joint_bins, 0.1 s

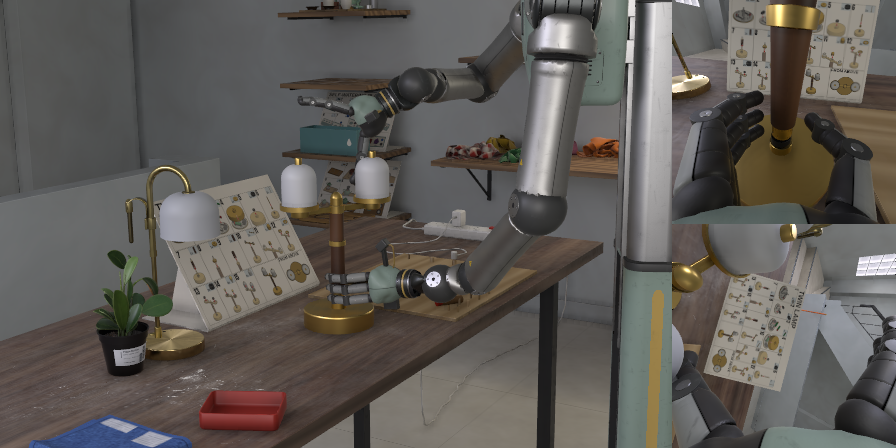R joints 36 52 -65 134 -2 -68 69, 549 -112 380, 84 20 -51, 49 12 86, 126, tips 0 -103 125, 23 102 129, 0 101 129, -23 102 129. L joints 5 8 -67 62 45 11 118, 507 -45 90, 93 -36 -12, -36 -93 -1, 48, tips 0 34 145, 23 -31 147, 0 -32 147, -23 -31 147. Torso joints 898. Base. Camera 194 1964 653, 15 -97 -21, -99 -15 -2

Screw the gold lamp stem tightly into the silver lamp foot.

129 128 118 133 144 129 113 255 128 128 128 128 128 128 128 128 128 128 128 128 128 128 128 128 128 128 128 97 128 128 128 128 128 128 128 128 128 128 128 128 128 128 128 128
